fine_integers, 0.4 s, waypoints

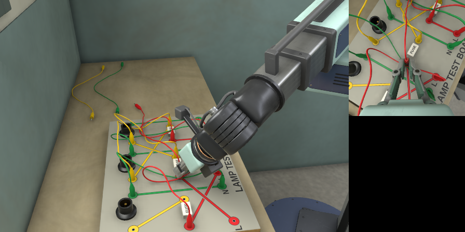R 354 463 32, 52 -26 -82, -45 -89 0, 10. Base. Camera 119 967 528, 38 -76 -53, -90 -44 -2
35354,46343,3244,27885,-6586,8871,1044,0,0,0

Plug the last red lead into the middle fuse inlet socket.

35354,46343,1644,27951,-6751,8679,0,-16,28,-1
